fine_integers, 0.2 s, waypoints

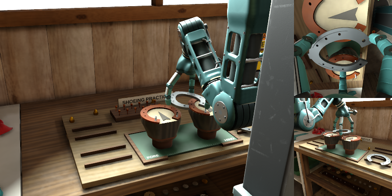R 361 -40 1043, 0 0 -100, -80 60 1, 123, tips 0 -70 154, 60 34 153, -61 35 153. Base. Camera -417 442 1417, 85 -36 -38, -39 -92 0
36130,-4037,104328,14066,-28087,-86,12328,0,-7028,15401,5956,3439,15303,-6129,3538,15316,0,0,0

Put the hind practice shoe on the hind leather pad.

36169,-9365,104322,14427,-27891,49,10876,0,-5012,15517,2754,1837,15203,-2836,1742,15221,21,0,1
